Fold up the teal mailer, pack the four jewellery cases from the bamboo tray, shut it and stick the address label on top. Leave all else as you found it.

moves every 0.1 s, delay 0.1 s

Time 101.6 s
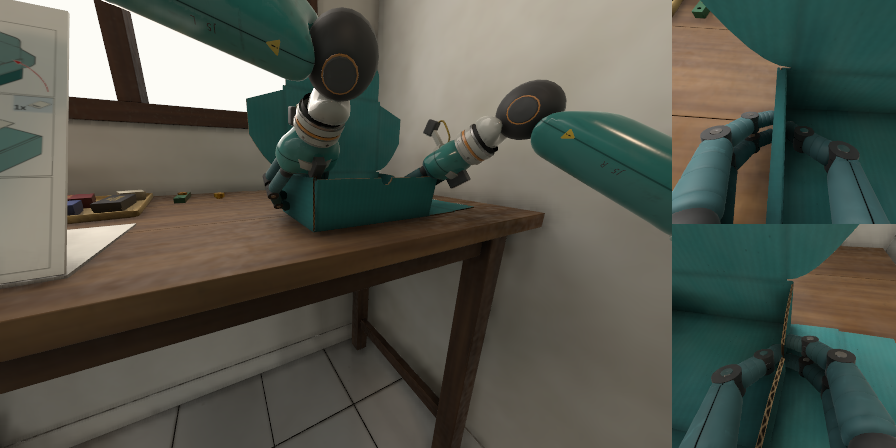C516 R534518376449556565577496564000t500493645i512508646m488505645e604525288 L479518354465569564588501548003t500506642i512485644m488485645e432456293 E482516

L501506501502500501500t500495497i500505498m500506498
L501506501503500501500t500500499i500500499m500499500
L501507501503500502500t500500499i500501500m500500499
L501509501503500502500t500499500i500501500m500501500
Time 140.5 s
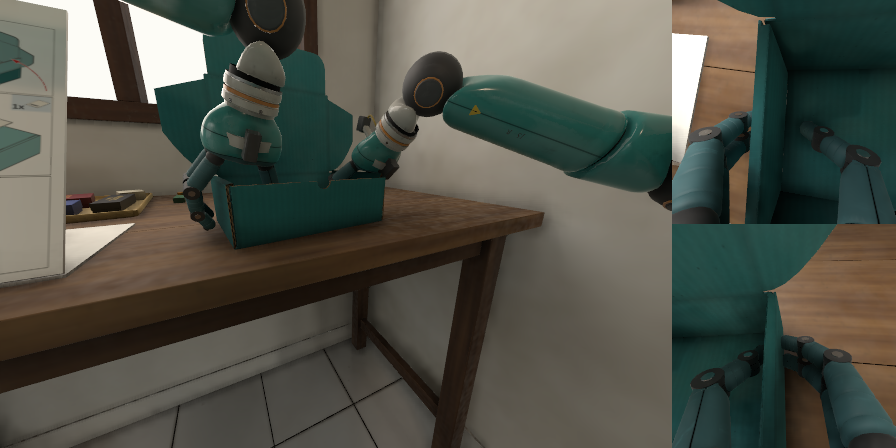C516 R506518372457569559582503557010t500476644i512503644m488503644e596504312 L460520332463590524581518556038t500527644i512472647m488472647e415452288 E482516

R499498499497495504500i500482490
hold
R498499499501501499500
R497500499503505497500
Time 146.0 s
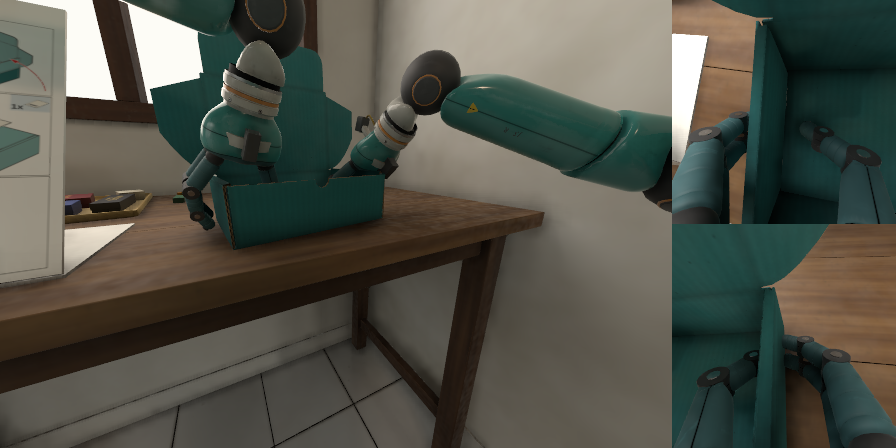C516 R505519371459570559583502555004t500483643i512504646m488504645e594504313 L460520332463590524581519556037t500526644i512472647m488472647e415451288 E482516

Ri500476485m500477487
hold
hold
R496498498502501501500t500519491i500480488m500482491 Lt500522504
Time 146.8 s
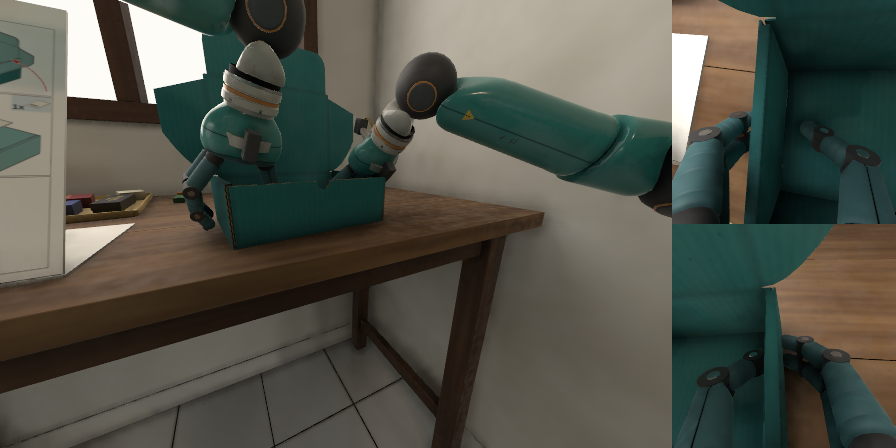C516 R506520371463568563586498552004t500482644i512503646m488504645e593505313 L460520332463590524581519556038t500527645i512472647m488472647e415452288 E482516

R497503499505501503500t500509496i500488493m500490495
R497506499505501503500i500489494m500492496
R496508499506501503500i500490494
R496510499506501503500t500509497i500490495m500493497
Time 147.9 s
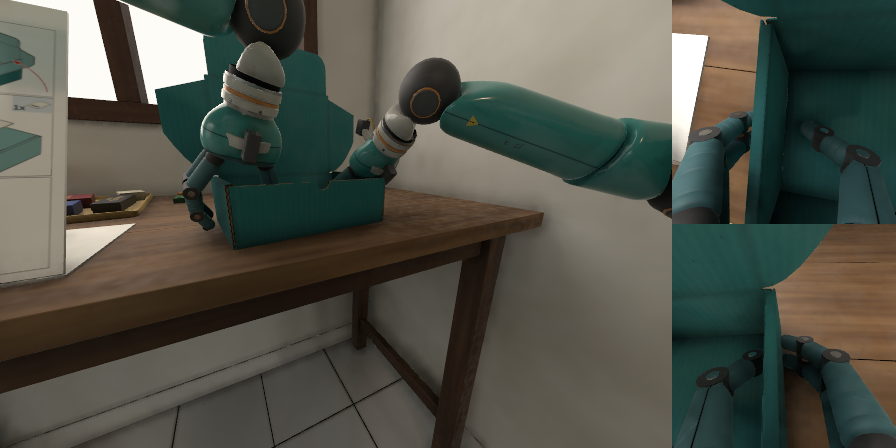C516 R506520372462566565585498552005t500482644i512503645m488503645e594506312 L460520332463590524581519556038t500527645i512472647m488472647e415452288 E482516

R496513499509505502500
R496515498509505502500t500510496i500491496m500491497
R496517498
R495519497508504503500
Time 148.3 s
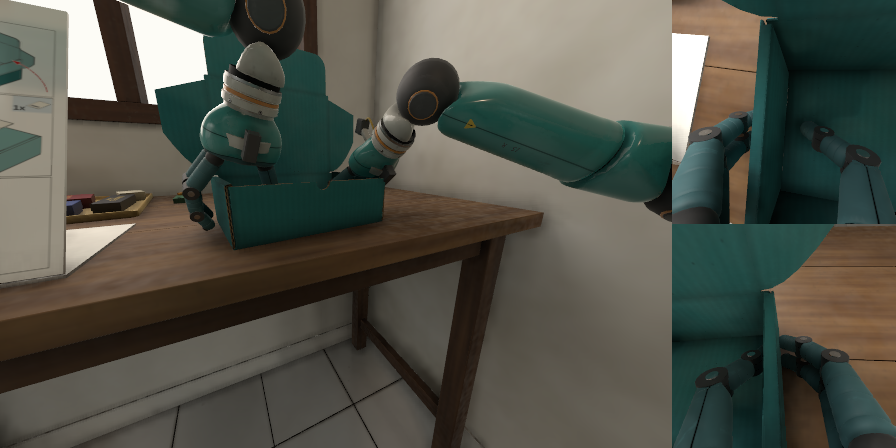C516 R506519372464564568587496550005t500480645i512501645m488502645e594507312 L460520332463590524581519556038t500527645i512472647m488472647e415452288 E482516

R495520497
R495522496
hold
hold
R496516497502503502500
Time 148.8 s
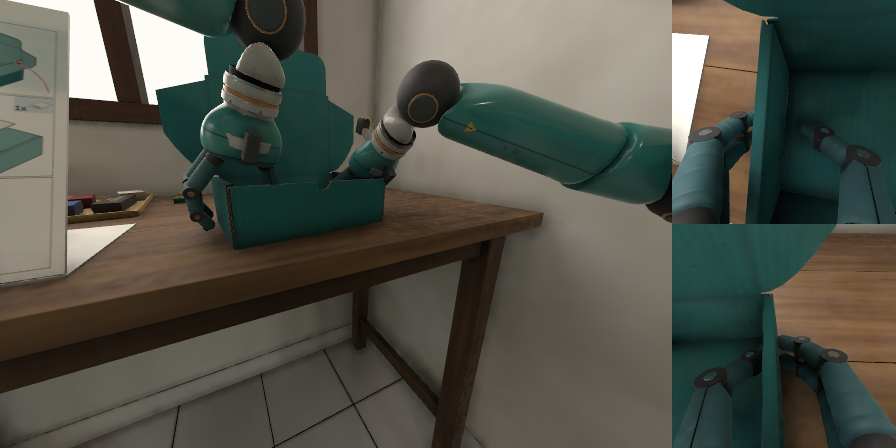C516 R506519373465562570587494549005t500478645i512500644m488500645e594507312 L460520332463590524581519556038t500527645i512472647m488472647e415452288 E482516

R497510498499503500500i500495498m500495498
R498505499499503498500t500512496
R499501501500503497500t500510497
R499500501500502498500i500493497m500493496
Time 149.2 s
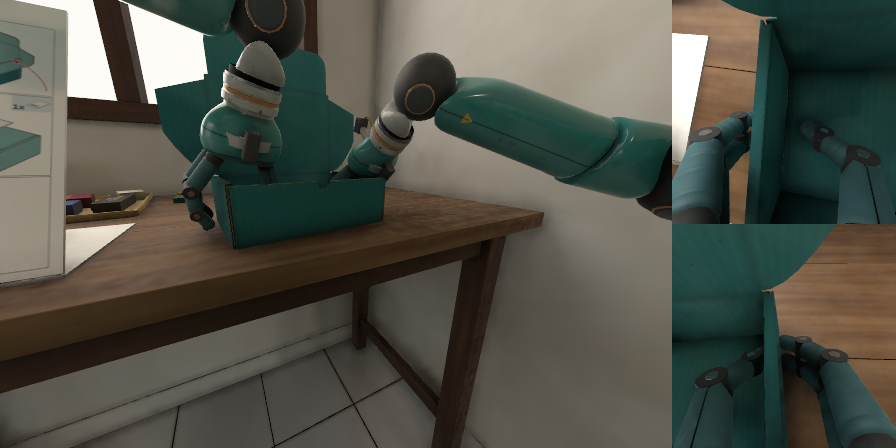C516 R506519372466567566587496549005t500480644i512502645m488502646e592506313 L460520332463590524581519556038t500527645i512472647m488472647e415452288 E482516

Lt500520503
R499502501
R500504501503500501500
R500506500503500502500
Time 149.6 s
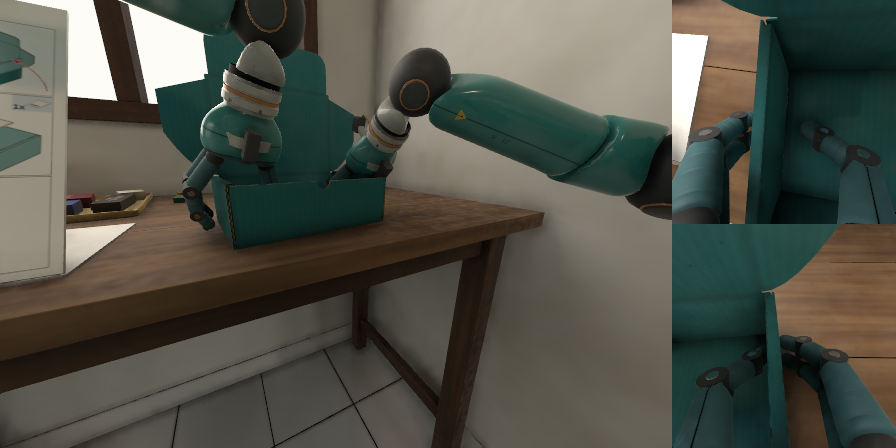C516 R506519372468568567588494548005t500480645i512502645m488503646e591506314 L460520332463590524581519556038t500527645i512472647m488472647e415452288 E482516

R500508500503500502500
R500510501503500503500 Lt500520503
R500512501504500503500 Lt500519503
R500514501505500503500 Lt500519502
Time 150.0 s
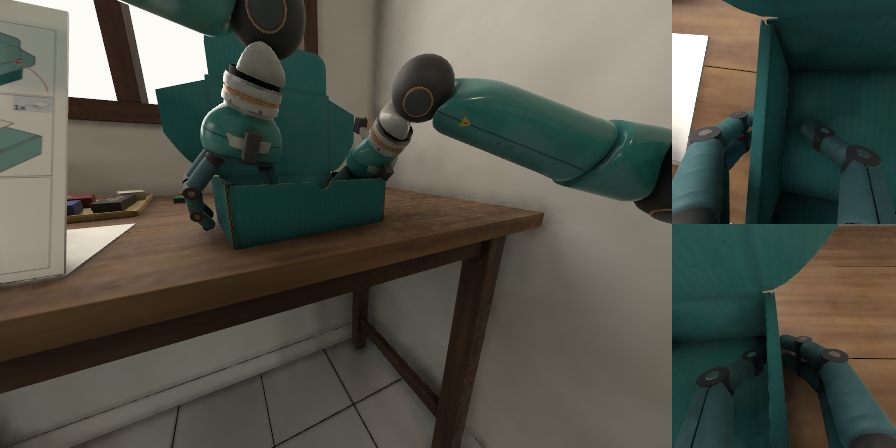C516 R506519372467565568588495548005t500481645i512502646m488503646e592507313 L460520332463590524581519556038t500527645i512472647m488472647e415452288 E482516

R500516500505500503500
R500516500505500503500
hold
R500515501505500503500i500493497m500493497
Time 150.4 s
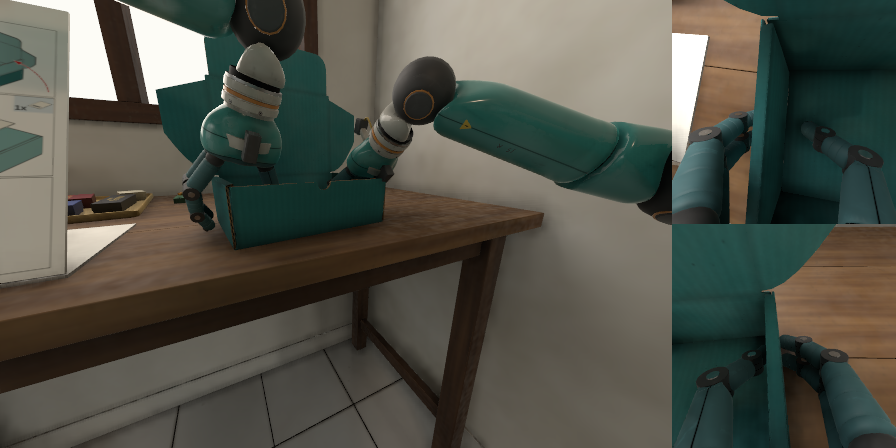C516 R506519372467564569588495547005t500480645i512502646m488503646e593507313 L460521332463590524581519556039t500528644i512472647m488472647e416452288 E482516

hold
Lt500518504
hold
L500512501498501501500t500508504i500505500m500505500
R500511501504500503500 L499506500500501497500t500501503m500506500
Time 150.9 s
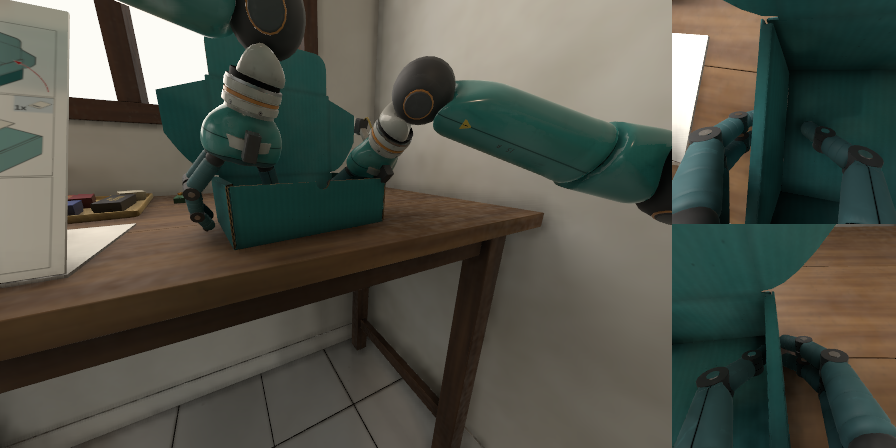C516 R506519372467564569588495547005t500481645i512502646m488503646e592507313 L460521332463590524581519556038t500527644i512472647m488472647e416452288 E482516

R500506501503500503500 L497500499502501494500t500498502i500506500m500506500
R500502501503500503500 L497496499503500493500t500496501i500506500m500506500
R500499501503500502500 L498493500503500494500t500494500i500506500m500506500
R500499501 L499494500502500496500t500493500i500506500m500506500
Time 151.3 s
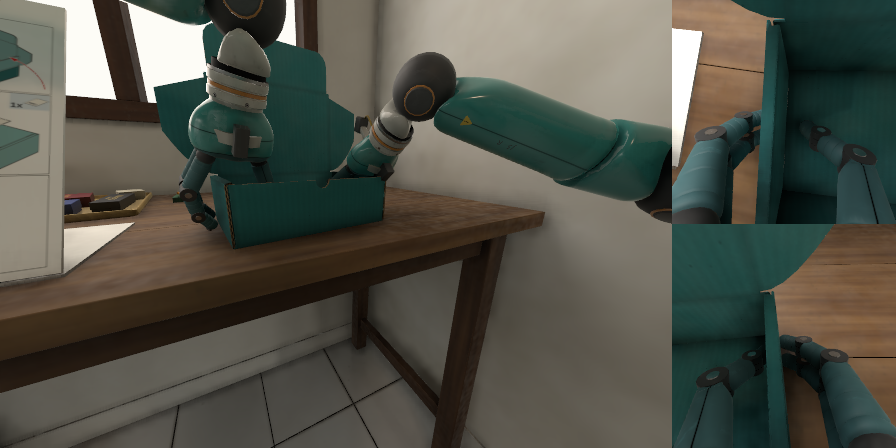C516 R506519371466565568588496547005t500480645i512502646m488503646e593507312 L459520331470592527582510556030t500525646i512478647m488478647e410451286 E482516

Lt500494500i500506500m500506500
R503501501502501501500 L502500501500501500500t500494500i500506500m500506500
R507501501501502501500t500508497i500494498m500494498 L505501503t500494499i500501499m500502499
R514501502501503501500 L511501505500503500500t500494499i500500499
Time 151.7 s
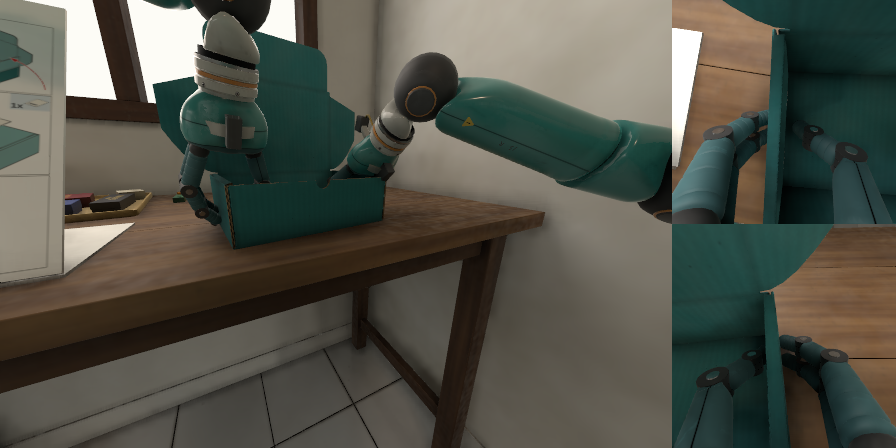C516 R506518372466564569588496547005t500480645i512502646m488503646e593507312 L459518332474592529583506556016t500517646i512484647m488484647e408451284 E482516

R520502502501504501500 L515501507500504500500t500494499m500500499
R525502502501505501500 L519501509500505500500t500495500
R528502502501506501500 L521501511500505500500t500496500
R529502502501506500500 L522500511500505500500t500496500
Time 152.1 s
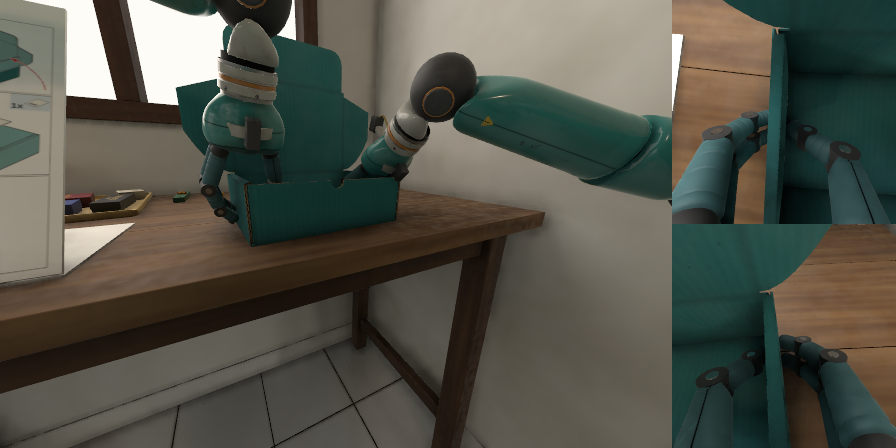C516 R514518372470564571591496542005t500480645i512501646m488502646e599505309 L465518335475592530586506551010t500510645i512483647m488484647e413451287 E482516

R528502503501506500500 L522500511500506500500t500499500
R525502503501505500500 L520501510500505500500t500497499i500504499m500505499
R522503502501504501500 L517501509500504500500t500493496i500508497m500508497
R517503501501503501500 L512500506500503500500t500491495i500509497m500510497
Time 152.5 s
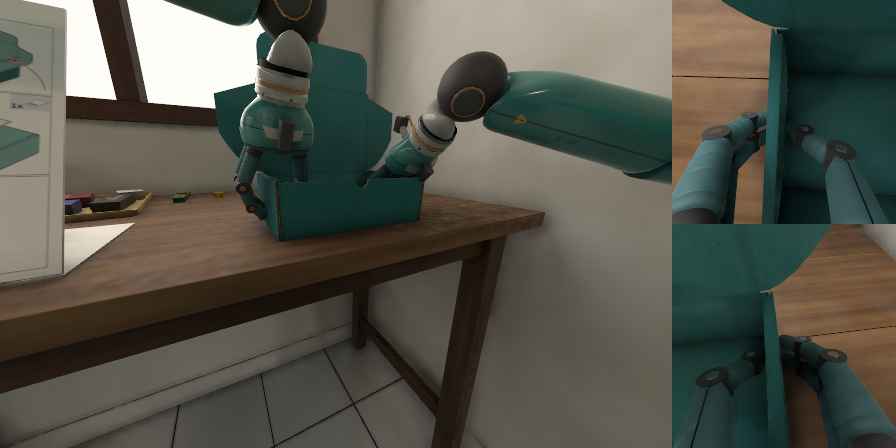C516 R526518373476564573594496535005t500480645i512501646m488502646e606502304 L474518339477592532589507544008t500508645i512483647m488484647e421453290 E482516

R511502501501502500500t500507498i500496498m500496498 L508500504501502500500t500494497i500506498m500507498
R505502501t500502499i500499499m500499499 Lt500499500i500501500m500501500
R502502501502501501500t500499500i500501500m500501500 Lt500502501i500498501m500498501
Rt500498500i500502500m500502500 Lt500503500i500497500m500497500
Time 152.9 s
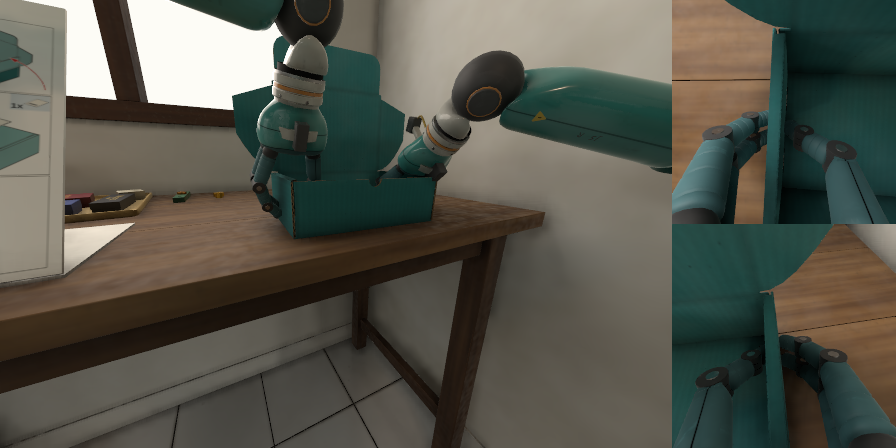C516 R531518373478564573595496532006t500479645i512502646m488502646e610501302 L478518341478592533591507541006t500508645i512484646m488485647e424453291 E482516

Rt500497500i500503500m500503500 Lt500504500i500496500m500496500
Rt500496500i500504500m500505500 Lt500504500i500495500m500495500
Rt500492500i500516501m500516501 Lt500511500i500494500m500494500
Rt500495500i500516501 Lt500510500i500497500m500498500
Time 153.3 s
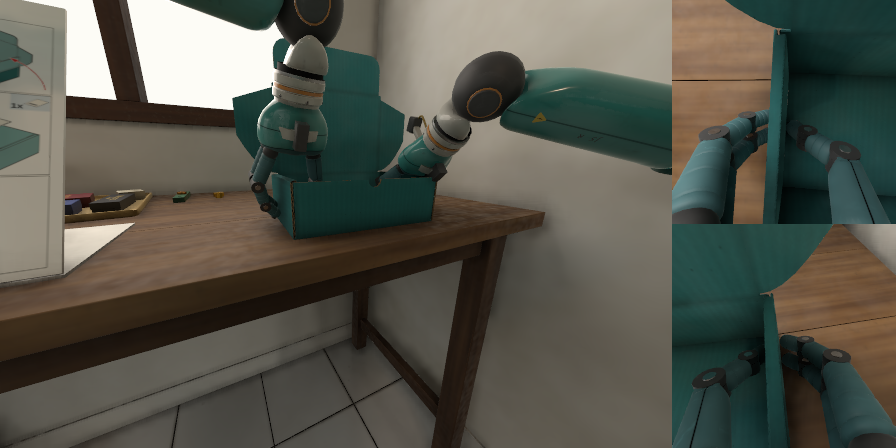C516 R531518373478564574595496531013t500476645i512505646m488506646e610501302 L478518341478592533591507541014t500512645i512480647m488481647e424453291 E482516

Rt500499500 Li500501500
Rt500504500m500505500 Li500502500
R500502500i500505500m500504500 Lt500503500i500499500m500499500
R497502499t500504500 L500499500i500499500
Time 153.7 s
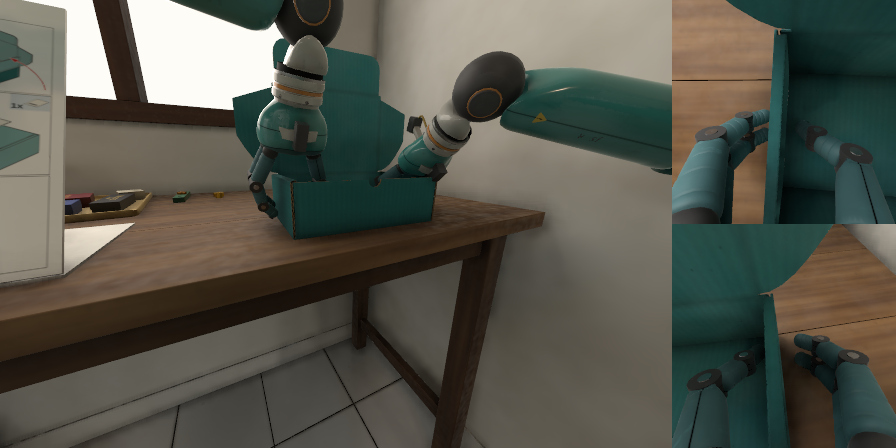C516 R531518373478564574595496531031t500472645i512520647m488520647e610501302 L478518341478592533591507541026t500521645i512478647m488479647e424453291 E482516

R495501498t500502500m500503500
L501499500
hold
R499501500
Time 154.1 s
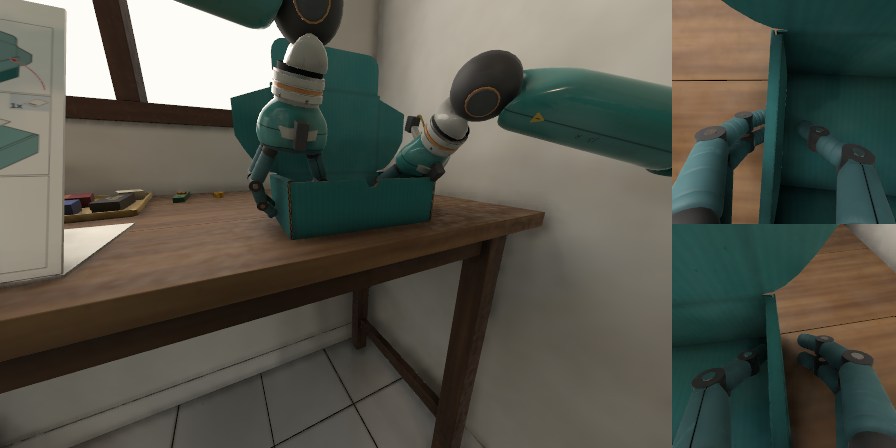C516 R530518373478563574595496532030t500476645i512523647m488523647e609501302 L478518341478592533591507541029t500524645i512478647m488477647e424453291 E482516

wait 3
L499500500
L499500499
hold
hold
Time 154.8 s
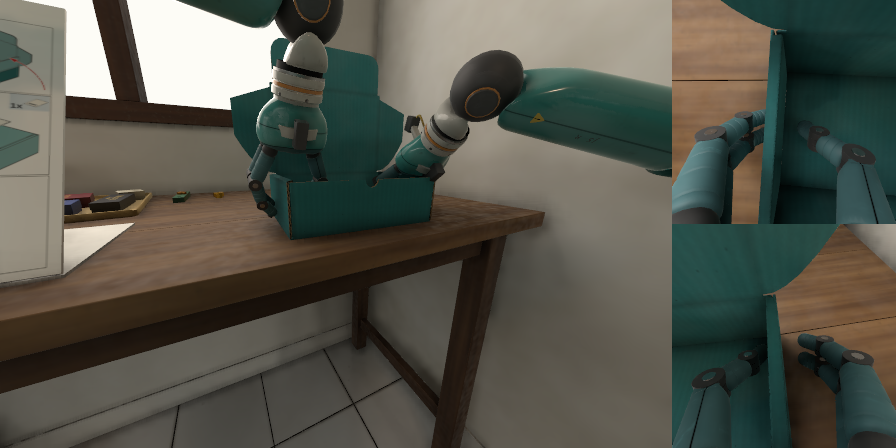C516 R529518373477563574595497532030t500476645i512523647m488523647e609501302 L478518341478592533591507541029t500524645i512478647m488477647e424453291 E482516

hold
R500499500 L500498500
R500493501e500493500 L500493500e500494499
R500485501e500484499 L500485500e500489498
R500478501e501476499 L500478500e500484497
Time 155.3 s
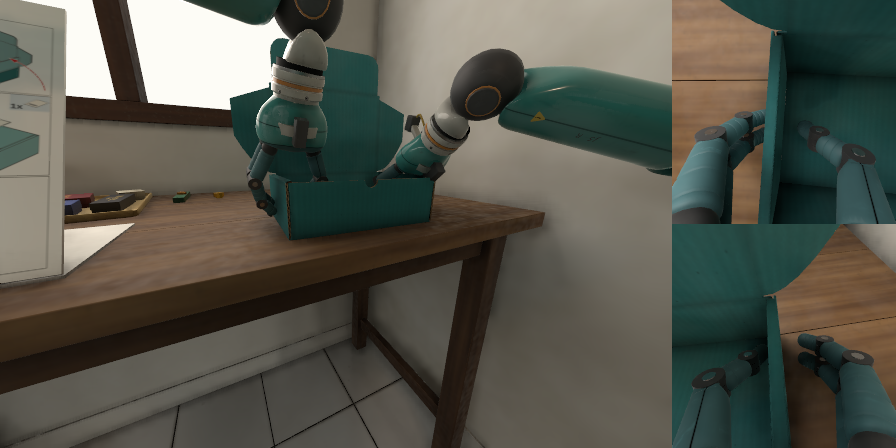C516 R529518372478563574595497532030t500476645i512523647m488523647e609501302 L478517341478592533591507541029t500524645i512478647m488477647e424452290 E482516

R499475500501500500500e501473500 L500475500501500500500e501481496
R500472500e501472500 L500473501e501479496
R500475500e500475499 L500476500e502479495
R500478500e500477498 L500478500e502479495
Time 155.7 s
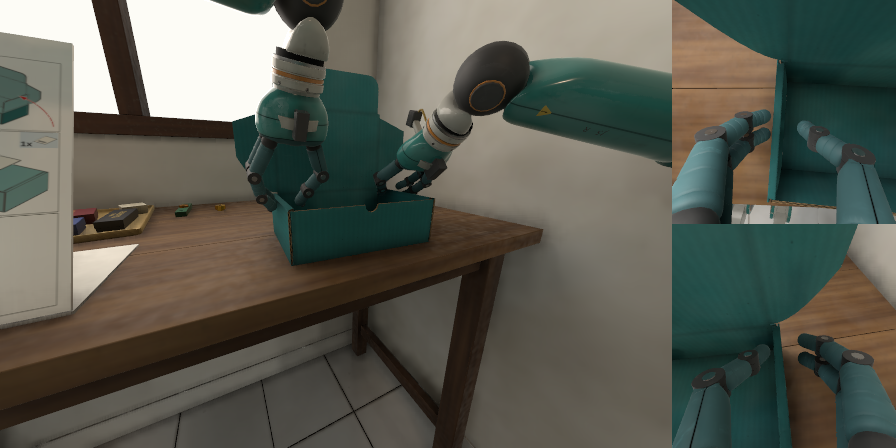C516 R530515372478562575595496531030t500476645i512523647m488523647e610499301 L478515340478591534591506541029t500524645i512478647m488477647e424453288 E482516

R499478500501500500500e500477497 L500479500e502480495
R499478500e500476496 L500479500e503479494
R500478500e499475495 L500478500501500500500e504476493
R500478500e499475494 L501477500e505475491
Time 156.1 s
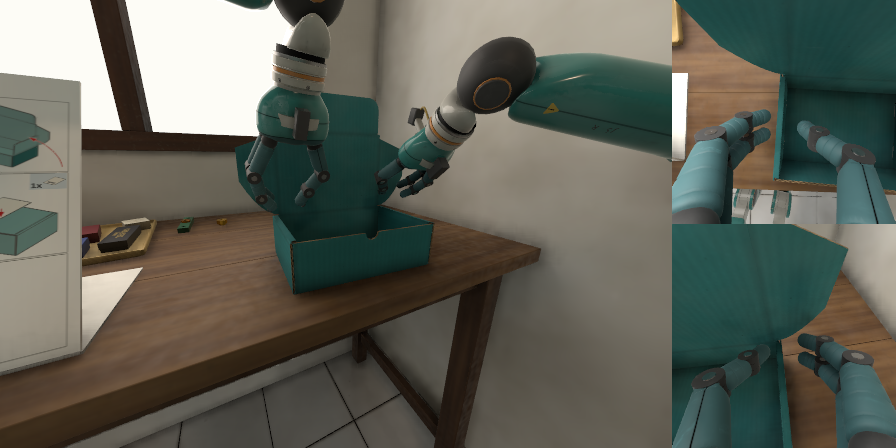C516 R530515370478561576595496531030t500476645i512523647m488523647e610498299 L479515339478591534591506541029t500524645i512478647m488477647e426454284 E482516

R500477500e499474494 L501477499e506475490
R500479500e499474493 L500479499e506476489
R500481499e499475492 L500481500e507478488
R499484499e498477491 L500484500e509480487
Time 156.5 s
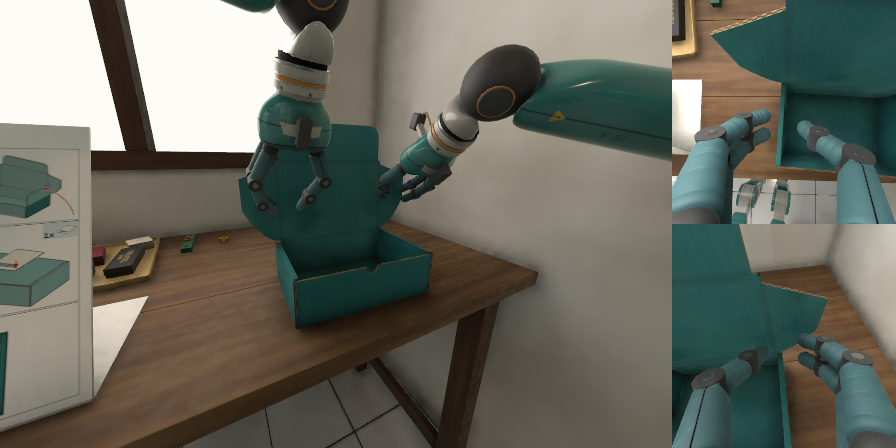C516 R531518369478561576595496531030t500476645i512523647m488523647e610500295 L479518337478591535591506542029t500524645i512478647m488477647e429456278 E482516

R499492499499500500500e496481490 L500492500499500500500e511485486
R500502500498500500500e497489492 L500501500498500499500e509494490
R500507500498500500500 L500506500498500499500
R500507500
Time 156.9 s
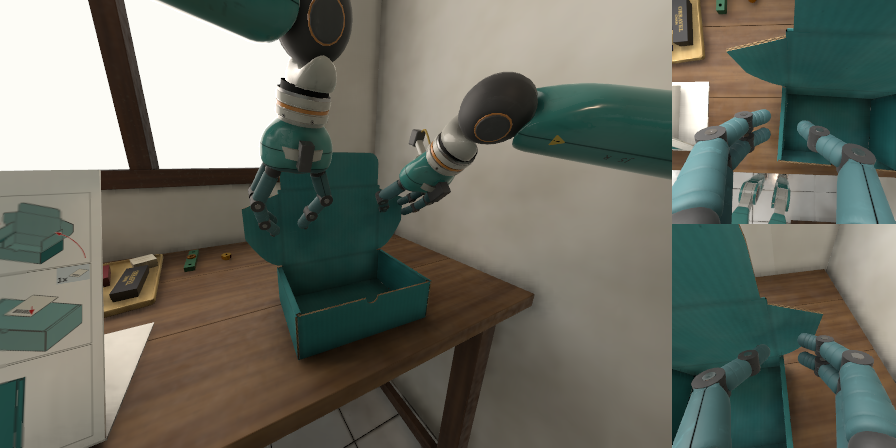C516 R531525368478562575595496531030t500476645i512523647m488523647e609503290 L480525336478592534591506541029t500524645i512478647m488477647e434461272 E482516

hold
hold
hold
L500499500 B500501498
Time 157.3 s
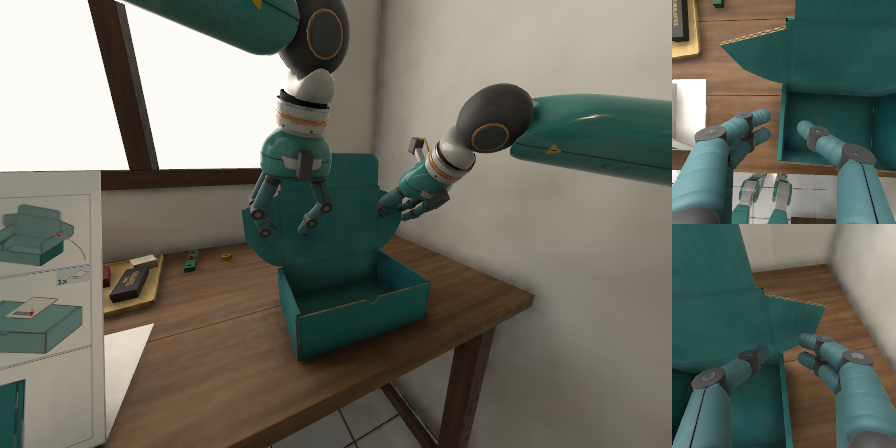C516 R531527368478563575595496531030t500476645i512523647m488523647e609504290 L480526336479592533591507541029t500524645i512478647m488477647e434462272 E482516

B499503492
B498507482
B497512472
B496517462
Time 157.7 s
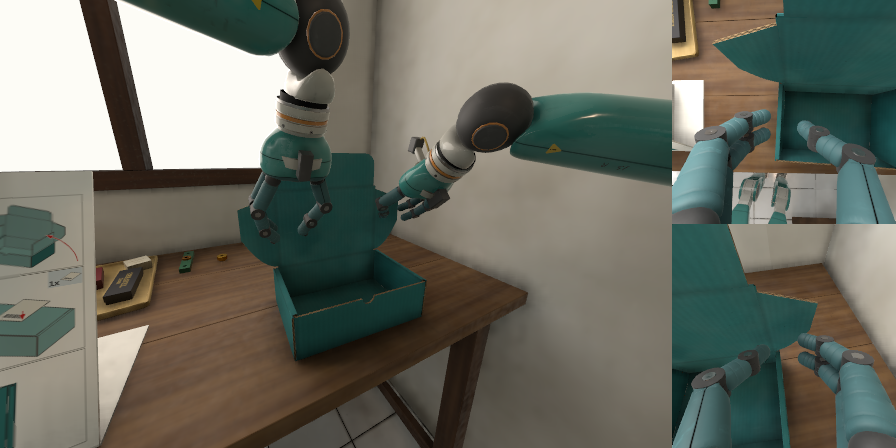C516 R531527368478563575595497531030t500476645i512523647m488523647e608504290 L480527336478592533591507541029t500524645i512478647m488477647e433462272 E482516

B495520454
B495523446
B495526439
B494529433
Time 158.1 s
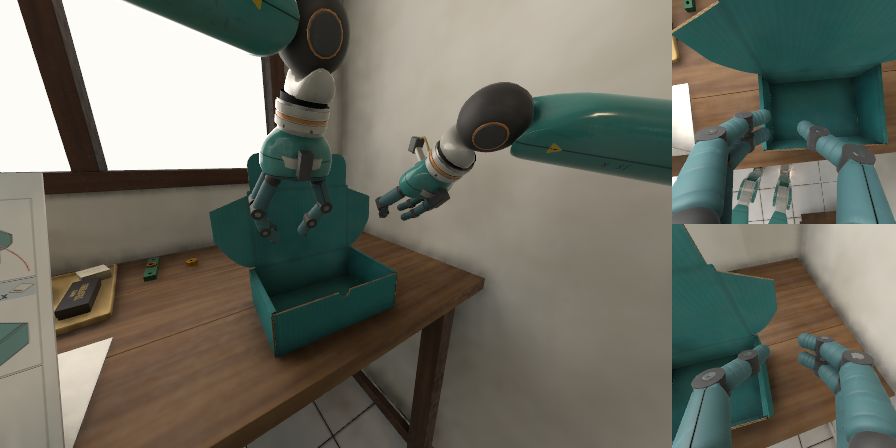C516 R531527368478563575595497531030t500476645i512523647m488523647e609504290 L480526336478592533591507541029t500524645i512478647m488477647e434462272 E482516

B493531428
B493533424
B493534421
B494535419
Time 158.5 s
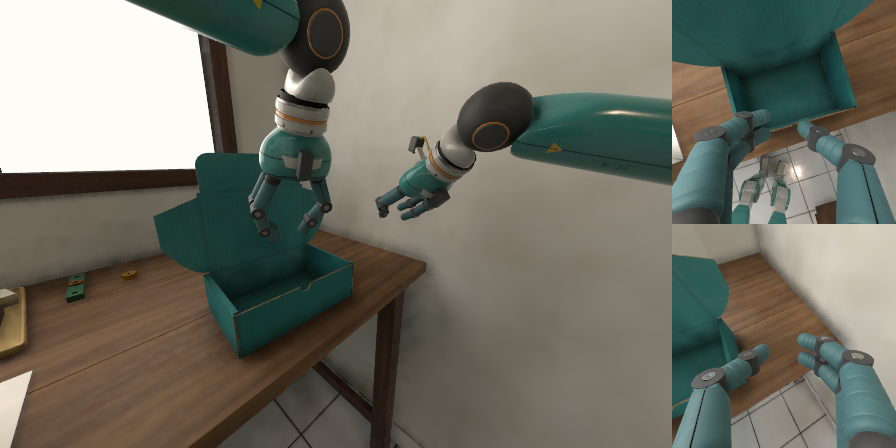C516 R531527368478563575595497531030t500476645i512523647m488523647e609504290 L480526336478592533591507542029t500524645i512478647m488477647e434462272 E482516

B494535420
B493533422
B493532423
B494531427
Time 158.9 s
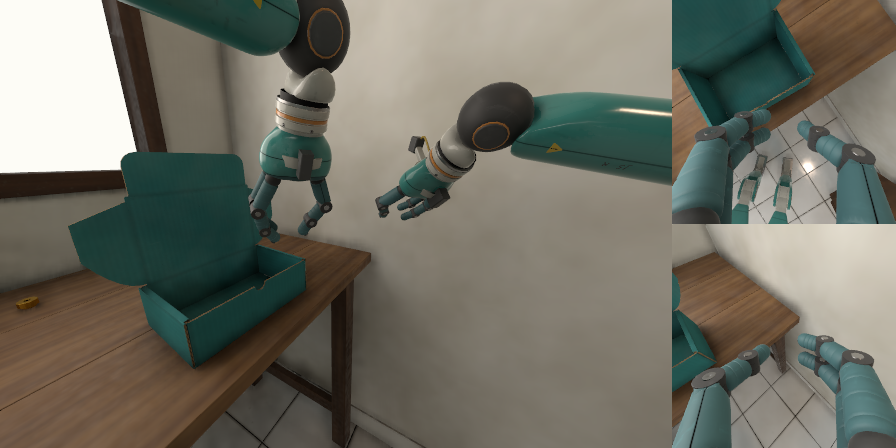C516 R531527368478563575595497531030t500476645i512523647m488523647e609504290 L480526336478592533591507541029t500524645i512478647m488477647e434462272 E482516

B494529433
B494527439
B495524445
B496520453
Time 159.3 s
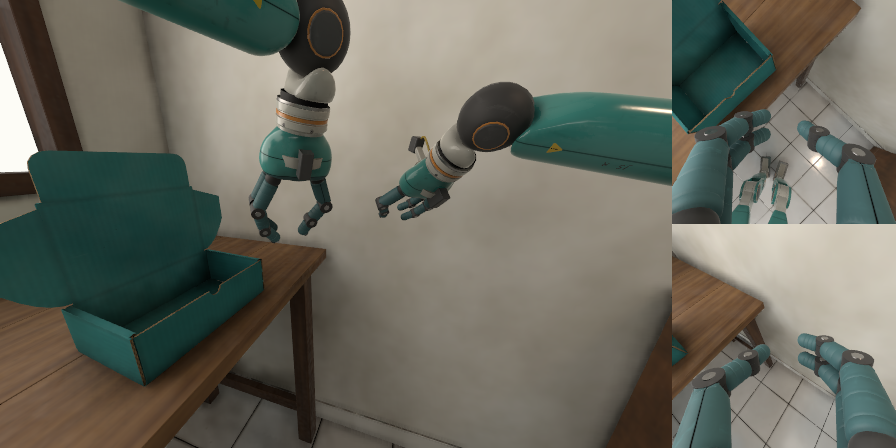C516 R531527368478563575595497531031t500476645i512523647m488523647e609504290 L480526336478592533591507541029t500524645i512478647m488477647e434462272 E482516

B497516462
B497512472
B498508481
B499503491
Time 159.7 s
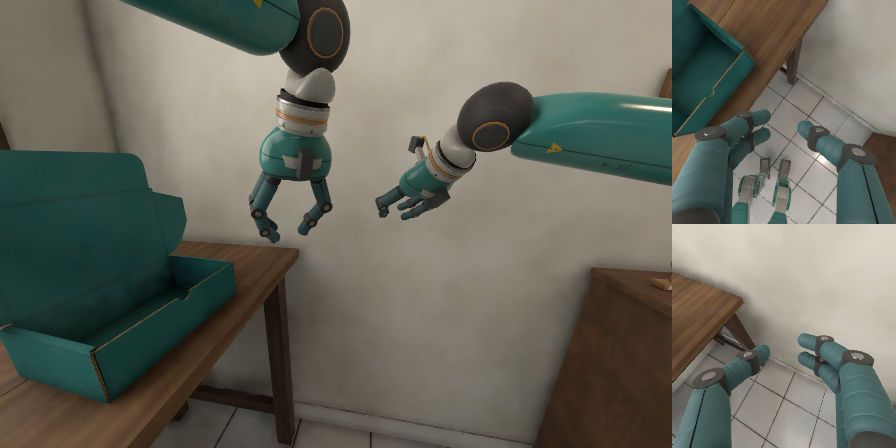C516 R531527368478563575595497531031t500476645i512523647m488523647e609504290 L480526336478592533591507541029t500524645i512478647m488477647e434462272 E482516

hold
hold
hold
hold
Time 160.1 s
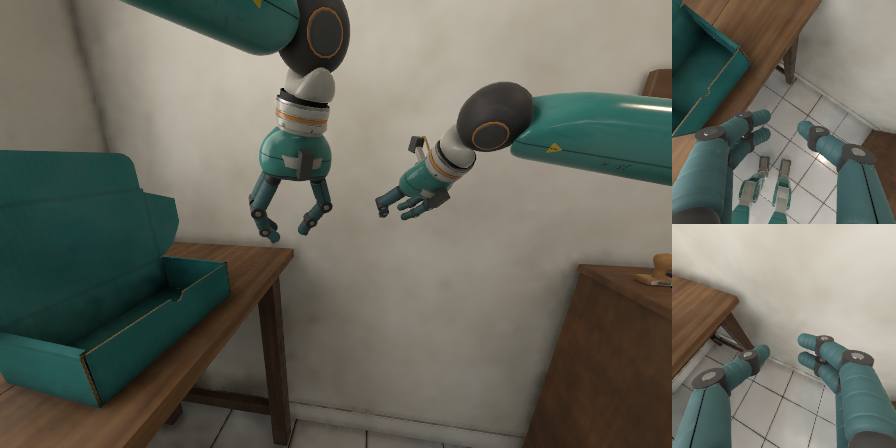C516 R531527368478563575595497531031t500476645i512523647m488523647e608504290 L480526336478592533591507541029t500524645i512478647m488477647e433462272 E482516

hold
E510500
E534499
E567498
